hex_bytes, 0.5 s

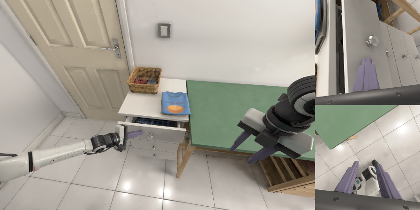R 292 398 162, 0 100 0, 67 0 -74, 46. L -108 631 385, 61 56 56, -9 75 -66, 0. Base. Head 0 45. Camera 1340, 0 71 71, 100 0 0

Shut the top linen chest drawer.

800800800800800800A417466E192E8B27ED85AFFF800800800800800
